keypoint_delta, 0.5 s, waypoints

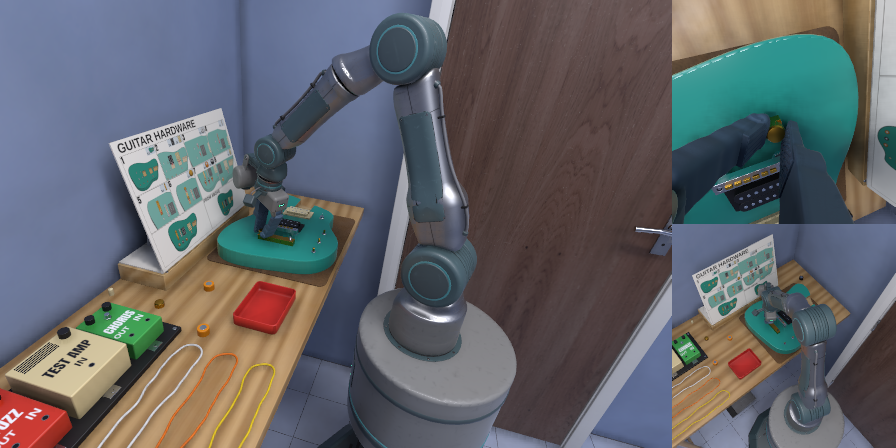R -161 504 882, -17 97 17, -69 -25 68, 17. Base. Camera 575, 4 47 88, 100 -9 0

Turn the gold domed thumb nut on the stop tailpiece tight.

R500499500510504490489497510 B500500500
